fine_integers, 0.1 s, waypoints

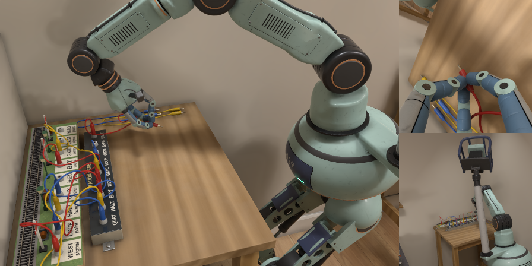R 434 -155 59, -56 0 -83, 83 0 -56, 4, tips 0 -7 144, 11 3 146, -11 3 146. Base. Camera 557 744 612, -24 -80 -55, -96 29 0
43434,-15488,5936,-18757,-18816,5792,354,0,-664,14424,1093,313,14629,-1082,324,14608,0,0,0

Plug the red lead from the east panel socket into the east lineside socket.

42328,-15342,2159,-18373,-18423,6304,30,0,-343,14266,-176,-78,13997,130,-58,14032,24,-45,-2
